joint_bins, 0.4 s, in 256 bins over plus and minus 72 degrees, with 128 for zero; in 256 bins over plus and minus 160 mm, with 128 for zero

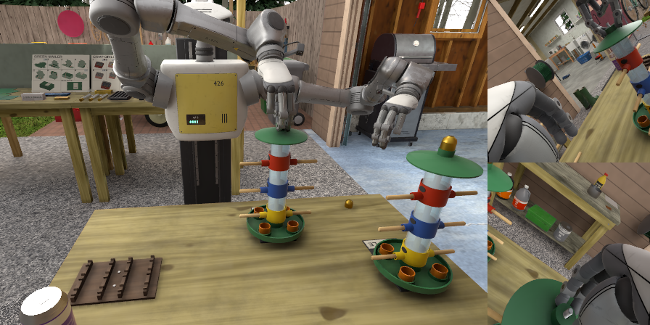R joints 121 29 -83 112 82 -86 114, 534 143 314, 3 2 -100, 100 -7 3, 21, tips 15 31 134, 27 69 136, 7 69 135, -11 47 60. L joints 3 79 24 116 115 -64 -24, 528 431 245, 24 -29 -93, -61 69 -38, 44, tips 14 -21 134, 25 -81 136, 7 -80 135, -11 -44 72. Torso joints 574. Base. Camera 1180 -81 513, -89 18 -41, 20 98 1

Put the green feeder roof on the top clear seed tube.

130 130 131 127 132 126 124 98 127 123 128 127 137 127 128 137 128 128 128 132 108 130 121 146 101 139 147 77 129 119 127 128 135 128 128 135 128 128 128 127 127 128 128 128
